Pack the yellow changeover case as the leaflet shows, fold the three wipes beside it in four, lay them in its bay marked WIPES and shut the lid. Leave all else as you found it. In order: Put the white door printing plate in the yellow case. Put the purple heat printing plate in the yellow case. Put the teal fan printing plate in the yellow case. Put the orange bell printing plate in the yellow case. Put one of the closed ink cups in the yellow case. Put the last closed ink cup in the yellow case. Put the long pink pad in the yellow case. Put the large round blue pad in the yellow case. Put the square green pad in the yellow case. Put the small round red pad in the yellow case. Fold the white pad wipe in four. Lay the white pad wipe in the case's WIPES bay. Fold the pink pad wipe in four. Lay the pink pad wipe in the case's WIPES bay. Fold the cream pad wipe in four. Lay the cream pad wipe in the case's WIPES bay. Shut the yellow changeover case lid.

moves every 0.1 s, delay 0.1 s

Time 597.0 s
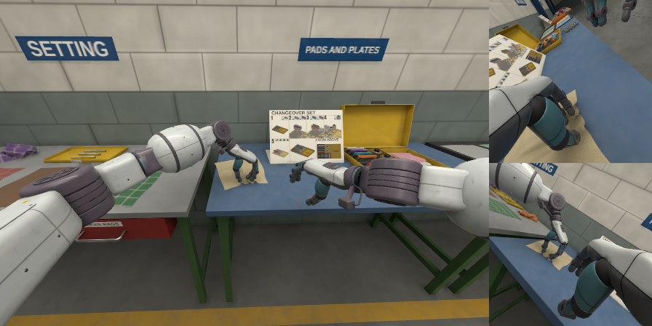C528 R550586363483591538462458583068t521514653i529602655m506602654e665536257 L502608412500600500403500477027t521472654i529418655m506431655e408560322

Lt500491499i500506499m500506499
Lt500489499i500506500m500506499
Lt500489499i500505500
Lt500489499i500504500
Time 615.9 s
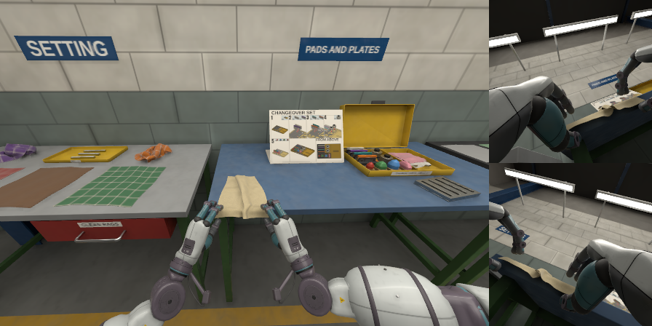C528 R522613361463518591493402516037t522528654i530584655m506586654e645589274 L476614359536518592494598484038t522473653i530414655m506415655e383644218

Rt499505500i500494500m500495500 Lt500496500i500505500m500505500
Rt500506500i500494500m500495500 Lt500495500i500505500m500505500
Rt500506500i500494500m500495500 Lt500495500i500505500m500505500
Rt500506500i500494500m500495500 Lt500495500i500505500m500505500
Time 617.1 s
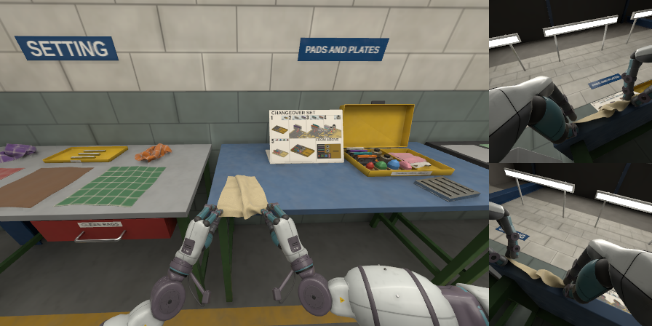C528 R522612361463518591493402516001t522546654i530565656m506569656e645589274 L476613359536517592494598484003t521457653i530433655m506432656e383644218

Rt500504499m500497499 Lt500494500i500505499
Rt501514496i499488496m500494497 Lt500494500
Rt502524491i498482493m501490495 Lt500493499
Rt503532487i498477490m501487494 Lt500492499i500504499
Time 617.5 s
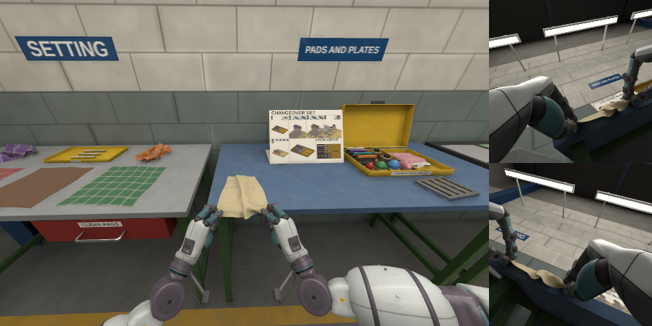C528 R522612361463517591493402516000t521547654i530565656m505568656e645589274 L476613359536517592494598484000t521453654i530436655m505432656e383644218

R500502501500500500500 Lt501491498i500507498m501505498
Rt504530488i500478491 Lt502482494i499514495m501509496
Lt503472488i498520491m501512494
Lt503470487i498522491m501513494
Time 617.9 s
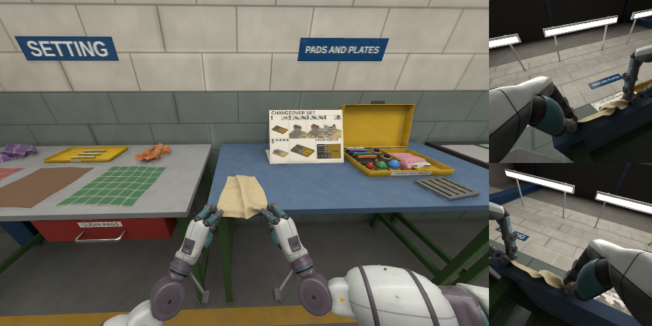C528 R522612361463517591493401516000t520548654i529564655m506567656e645589274 L476613359536517592494599484000t521450654i530436655m506433656e383644218

Rt505528489m501490495
Rt505524491i501482493m501492496 Lt501473488i492517492m501509495
Rt504519494i502485495m500493497 Lt502478491i495516493m500507496
R500502501t504515495i502488496m500495497 Lt503483493i498515494m500506497
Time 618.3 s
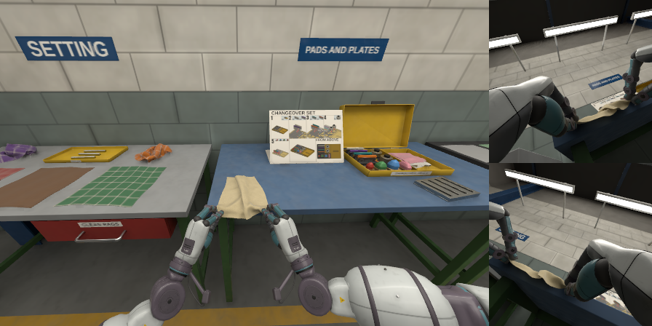C528 R522612361463517591493401516000t518548654i527564655m506567655e645589274 L476613359536517592494599484000t519448653i528435655m506436654e383644218

Rt503510497i502492497m500496498 L500501501t504487495i502514495m500505498
R500502500 Lt502492497i500510497m500503499
Rt502510497 L500501500t502493498i500508497
R500501500
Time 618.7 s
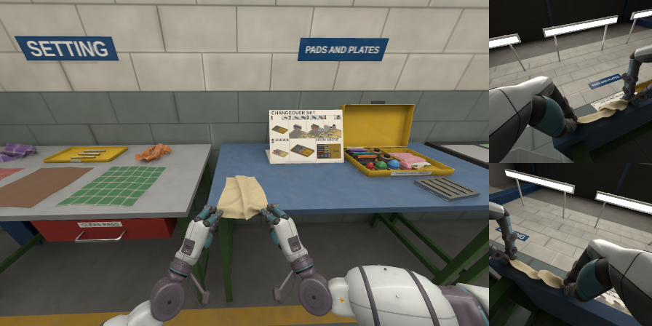C528 R522612361463517591493401516000t519547654i530563655m506567655e645589274 L476613359536517592494598484000t520450653i530436655m505436654e383644218

R500501499
Lt502490497i499507498
Rt503513497i500493498 L500500500t502489497
R500500500t503514496 Lt502488496i499508497m501504498
